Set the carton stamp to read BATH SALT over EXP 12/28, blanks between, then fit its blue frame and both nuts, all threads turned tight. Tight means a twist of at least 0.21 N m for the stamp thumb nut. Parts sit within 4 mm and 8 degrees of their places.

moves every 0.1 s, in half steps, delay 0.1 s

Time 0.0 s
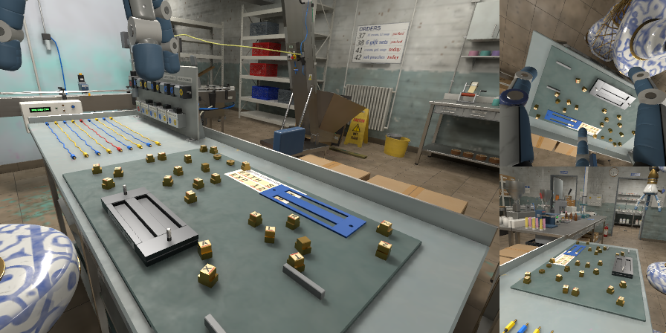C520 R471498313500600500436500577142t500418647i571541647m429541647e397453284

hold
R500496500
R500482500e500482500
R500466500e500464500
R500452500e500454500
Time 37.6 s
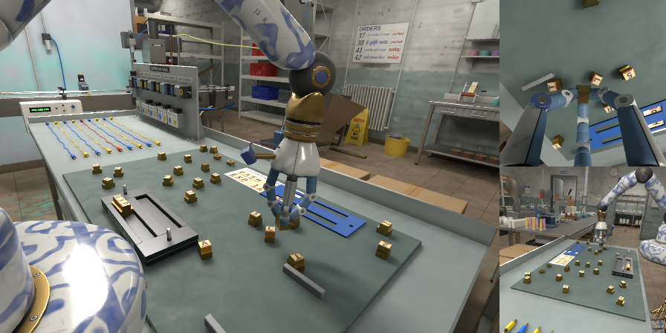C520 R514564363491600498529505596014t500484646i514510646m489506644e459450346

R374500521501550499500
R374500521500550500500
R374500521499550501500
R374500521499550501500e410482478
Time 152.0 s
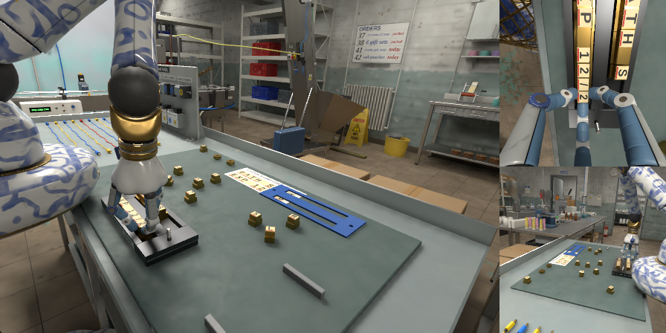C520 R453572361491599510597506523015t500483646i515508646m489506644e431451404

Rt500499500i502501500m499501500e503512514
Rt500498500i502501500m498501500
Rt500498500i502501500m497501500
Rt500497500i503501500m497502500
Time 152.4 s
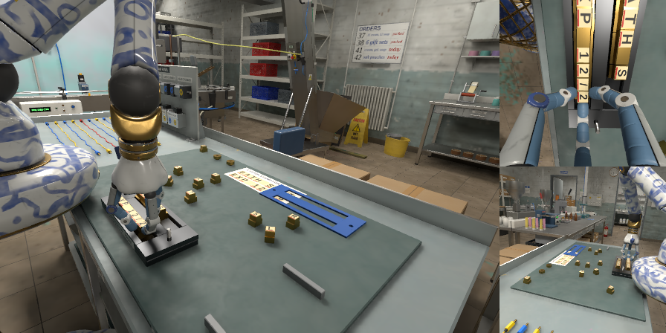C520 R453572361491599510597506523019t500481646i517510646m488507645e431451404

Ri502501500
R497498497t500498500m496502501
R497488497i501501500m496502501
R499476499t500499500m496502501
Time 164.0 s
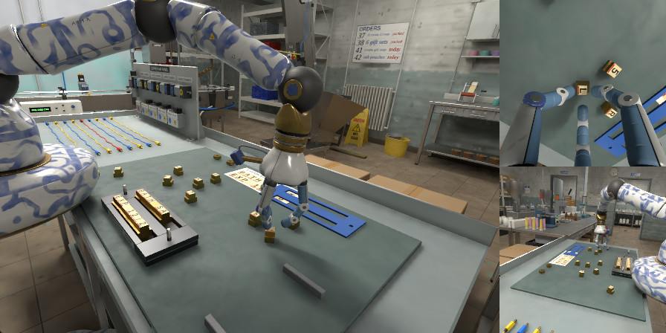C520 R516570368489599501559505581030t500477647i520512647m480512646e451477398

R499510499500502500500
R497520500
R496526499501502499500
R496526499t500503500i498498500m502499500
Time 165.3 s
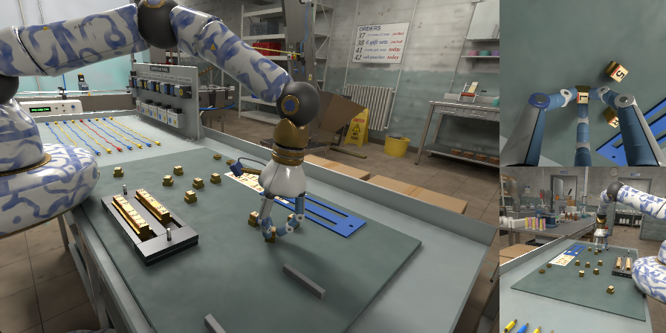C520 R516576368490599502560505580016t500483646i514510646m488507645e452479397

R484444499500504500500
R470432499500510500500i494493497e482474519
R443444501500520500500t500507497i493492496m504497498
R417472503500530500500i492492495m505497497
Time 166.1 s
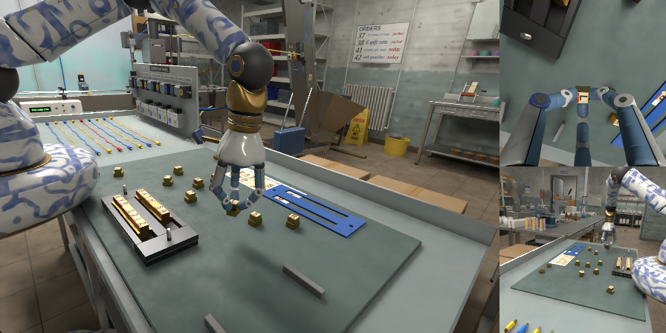C520 R490562369492600505582504556015t500484646i514509646m489507644e434457408

R381510502500542503500e458476529
R397510500500538503500e468484524
R425508500500528503500e480494520
R453504499500516503500e492504517
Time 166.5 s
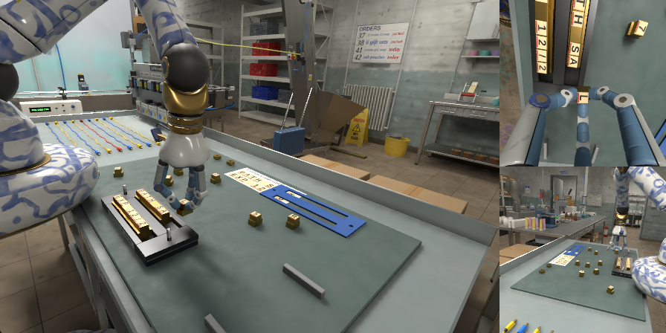C520 R469564369494600507594504533015t500484646i514509646m489507644e427450410

R477502497i492490494
R491502497501502501500
hold
hold
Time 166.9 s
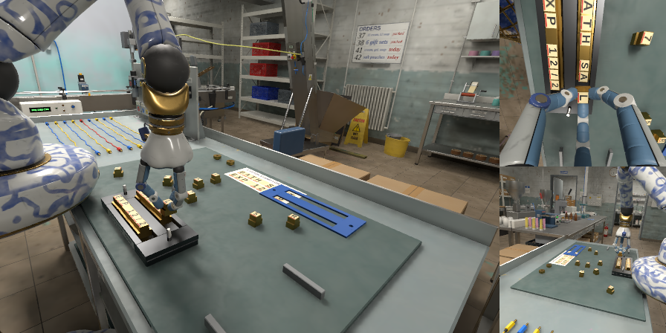C520 R463564370493599508596505526015t500484646i515509646m489507644e425449410

R497508497503504503500
R497518497506508506500
R500524497
R499524499
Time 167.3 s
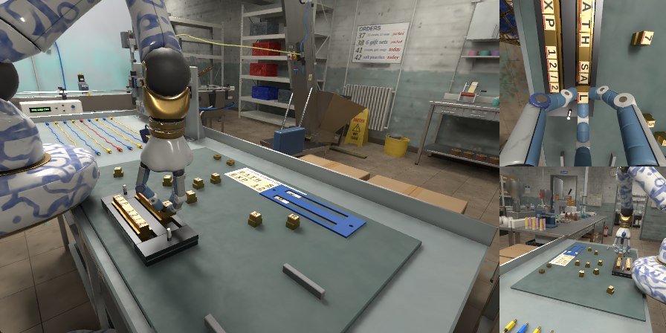C520 R463566369491599510597507523015t500484646i515509646m489507644e428451409

R496524499m504497498
R496522499
R499518499
R497514500
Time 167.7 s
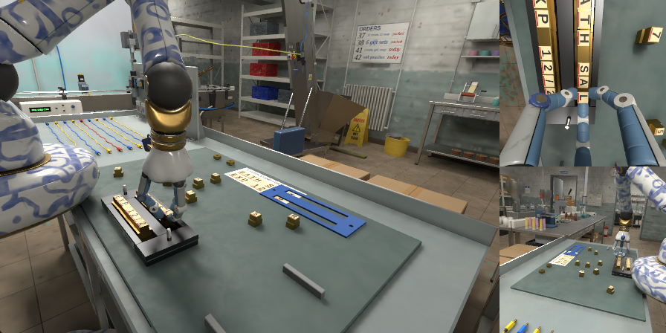C520 R463571370490599511597507523015t500484646i515509646m489507644e430453409

R496508501
R496504501t500507497i494493496m503498498
Rt500502499i498497499m501499500
R497500497t500499500i501500500m499500500
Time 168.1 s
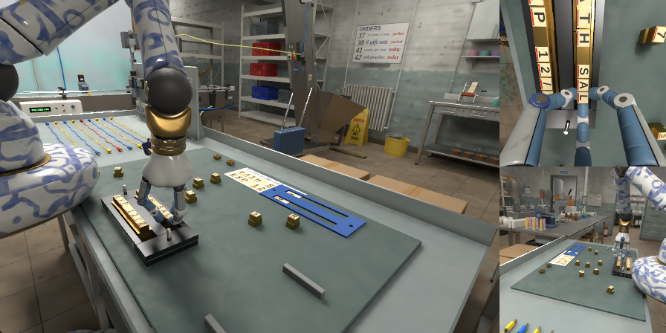C520 R462572370491599511597507523015t500483646i515509646m489507644e431453409

Rt500499500i501501500m499501500
Rt500498500i502501500m498501500
R499502499t500498500i502501500m498501500
Rt500496500i504501500m497502500
Ri502501500m497502500
Ri502501500m496502501
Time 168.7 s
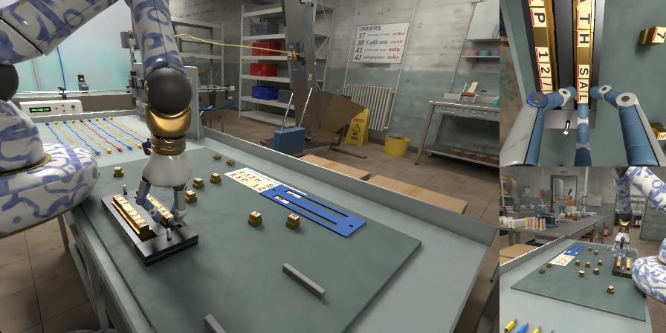C520 R462572370490599511597507523023t500479647i519511646m486509645e431453409

R497494497t500499500m496502502
R497480497m496502502
R497472503501494499500e485498519
R493478513500484497500
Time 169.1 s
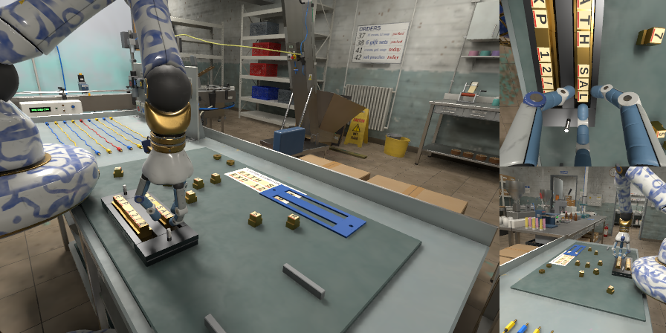C520 R462570370491599511597507523029t500477647i520512646m481511646e428451409

R489488528500466494500
R484496545500446494500
R480500561500428492500e458486529
R476502574498414490500e452486532
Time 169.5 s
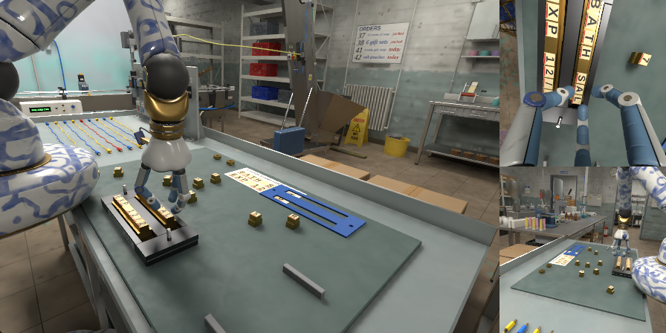C520 R460567378492599508586503551029t500477647i520512646m481511647e420446411

R473502580497408492500e451486530
R473500580498408493500e454490527
R473500580497408494500
R473502580497406494500
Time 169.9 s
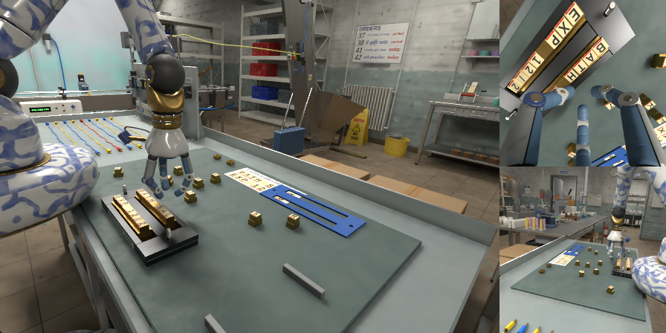C520 R455567394494600502537500593029t500477647i520512646m481511647e408440414

R473502580497406497500
R473502580496408499500e472510534
R474504581494408500500e475518540
R474508581494406500500e482522541
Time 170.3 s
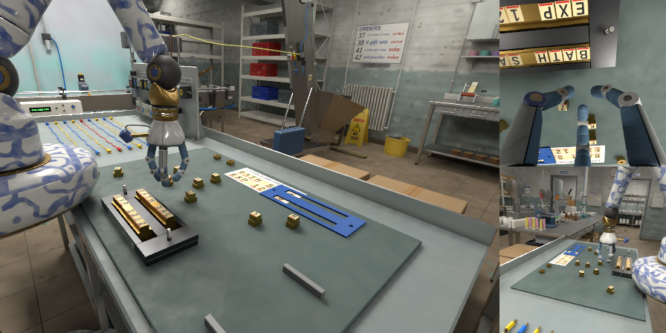C520 R450567411497600496470503595029t500477647i520512646m481511647e399438416

R476508574494412503500e488522538
R477508567494422503500e493524538
R482508553497440503500e499524535
R488506536499460501500e505522530
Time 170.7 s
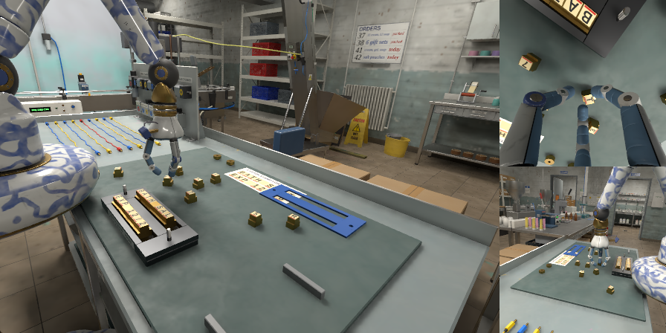C520 R445569426500600490421506561029t500477647i520512646m481511647e394440421

R492504517499478501500
R496502507500490500500
R497500500
hold
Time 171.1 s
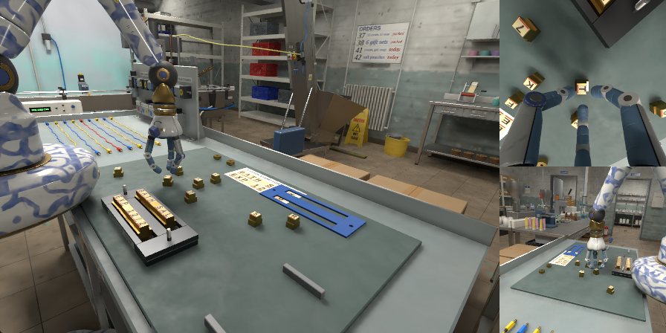C520 R444570430500599489413505548029t500477647i520512646m481511647e394440422

hold
hold
R500510494500502500500
R501520493
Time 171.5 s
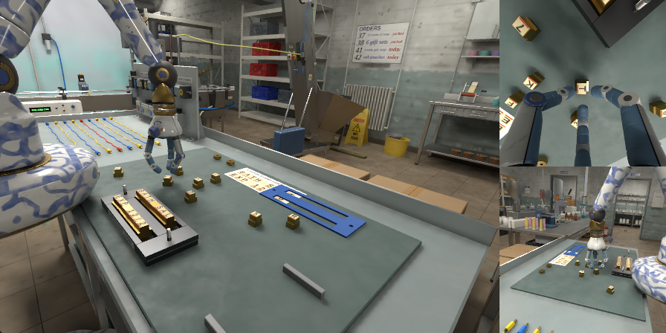C520 R444570430500599490413505549029t500477647i520512646m481511647e394441422

R501526493
R499526496t500503500i498499500m502498500
R499520499t500505500i496498500m504497500
R499512499t500505500m504497500
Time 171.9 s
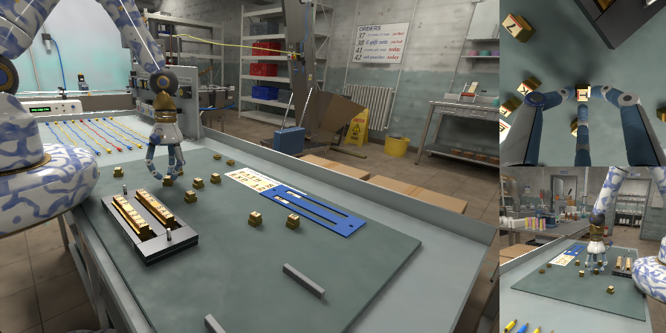C520 R444575429500599490413505549025t500480647i518511647m482510647e398443424

Rt500505500i496497500m505498500
Rt500504500i496497500m504498500
Rt500502499i498498499m502499499
Rt500505497i494496497m505497497
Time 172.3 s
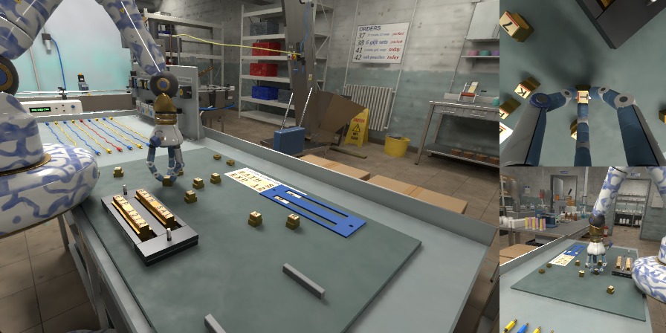C520 R444576429500599490413505549018t500483647i516510647m487508647e398443424

R499500499t500508495i490494494m508495494
R499486499t500509496m508495495
R499466496500502500500i491493495
R500444489500508500500t500506498i493493496m504498499
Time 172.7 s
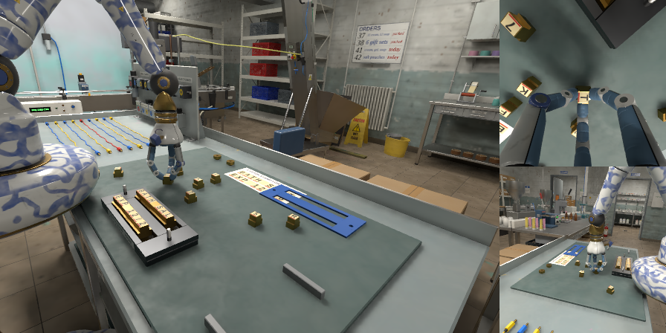C520 R444573429500599490413505550014t500484646i514510646m489506644e396442422

R504432479501520499500t500505498i494494497m503499499
R511448460503540497500t500506497i493493496m504498498e493490487
R518474442504560496500t500507496i492492495m506497497e510504501
R523492428504578496500e528512508
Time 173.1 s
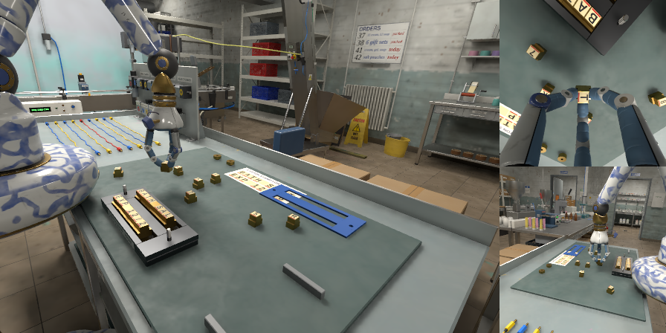C520 R447562422499600492430505571014t500484646i515510646m489506645e393436415

R527496415506588497500e541516509
R527500409504594499500i491492495
R527500409504596499500
R527500409503596500500
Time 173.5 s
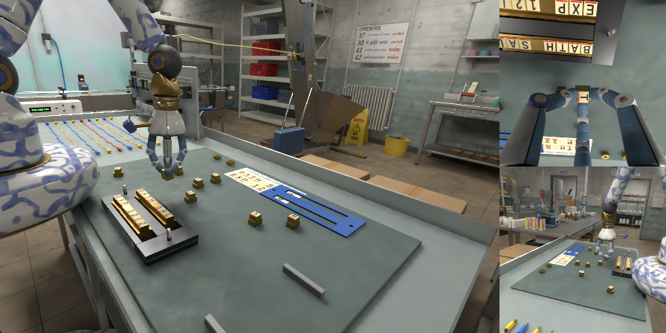C520 R453562404496600497489502599014t500484646i515509646m490506644e400436413

R528500408503594500500e561534518
R530502409501594501500e565542522
R529502411501594504500e571546519
R527504409501594504500e578552512
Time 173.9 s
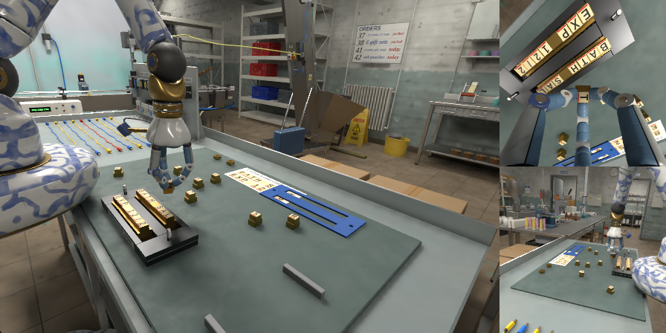C520 R459562386494600502555501584014t500484646i515509646m490506644e411441412

R529508411500592506500e581556506
R527510418500586506500e576556502
R522508429500574506500e568554499
R513506449499552504500e550542501
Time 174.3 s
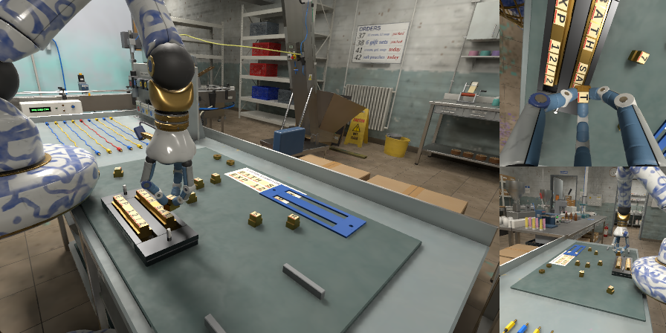C520 R465564370492599507593505537014t500484646i515509646m490506644e425449410

R507504467499532501500i492491494e533532504
R501502484500516500500
hold
hold
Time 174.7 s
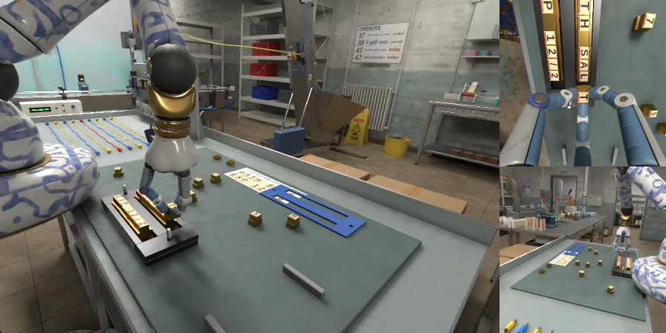C520 R466564365492599508597506522014t500484646i515509646m490506644e429451409

hold
R499502499
hold
R499510499
R497518497501502499500
